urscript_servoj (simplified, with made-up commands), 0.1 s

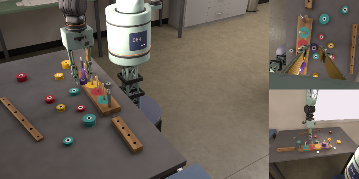R joints 48 41 126 2 12 -51, 444 -464 941, 2 -2 -100, 2 -100 2, 38. Torso joints 234. Base. Camera 1492 -730 1574, -74 38 -56, 46 89 -1
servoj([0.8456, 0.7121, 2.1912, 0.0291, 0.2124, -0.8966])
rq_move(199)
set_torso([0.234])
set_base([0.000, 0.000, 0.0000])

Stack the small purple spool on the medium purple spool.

servoj([0.8854, 0.6716, 2.2788, -0.0002, 0.1888, -0.9073])
rq_move(213)
set_base([0.000, 0.000, 0.0001])
